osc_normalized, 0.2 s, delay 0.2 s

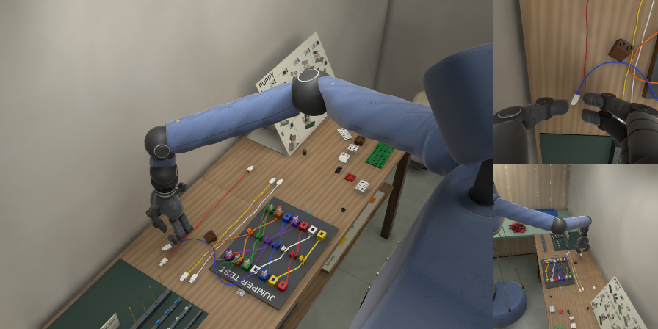R 871 -6 61, 1 5 -100, -99 -11 -1, 19, tips 0 -22 158, 15 20 160, -15 20 160. Base. Camera -81 654 1445, 49 -52 -69, -73 -68 -1

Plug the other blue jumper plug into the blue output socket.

[-0.003, -0.001, -0.006, 0.000, 0.000, 0.000, 0.75, 0.000, 0.000, 0.000, 0.000, 0.000, 0.000, 0.000, 0.000, 0.000, 0.000, 0.000, 0.000]
